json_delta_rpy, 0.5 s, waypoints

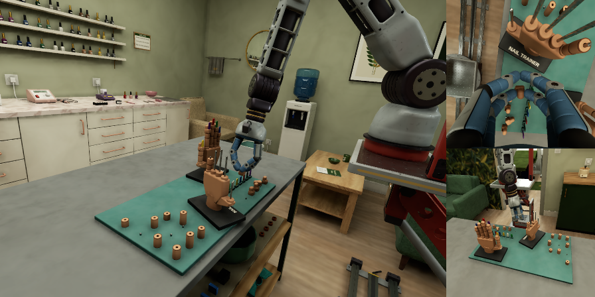R 575 222 140, 5 23 -97, 98 20 10, 0, tips 18 -7 146, 18 6 146, -18 13 146, -18 -14 147. Camera 269 859 412, 49 -82 -30, -84 -53 9

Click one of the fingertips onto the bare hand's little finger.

{"arm": {"position": {"x": 17.7, "y": 31.6, "z": 47.1}, "rotation": {"roll": -0.9, "pitch": -1.1, "yaw": 32.8}, "grip": 0.01, "thumb": {"thumb_x": 0.0, "thumb_y": 2.2, "thumb_z": -1.0}, "index": {"index_x": 0.0, "index_y": -4.1, "index_z": -1.4}, "middle": {"middle_x": 0.0, "middle_y": -4.8, "middle_z": -1.8}, "ring": {"ring_x": 0.0, "ring_y": 6.6, "ring_z": -2.3}}}
